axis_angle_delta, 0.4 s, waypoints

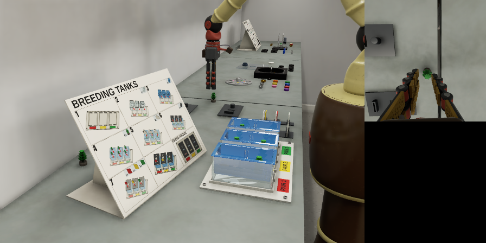R 649 -288 90, 0 0 -100, 0 -100 0, 28. Base. Camera 299 1265 479, 29 -89 -34, -95 -31 -1

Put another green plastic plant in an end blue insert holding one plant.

position: -0.6 -0.5 -4.5; rotation: 0.75 0.62 -0.24 0.1; gripper: 3.6
base: 0.0 0.0 0.0
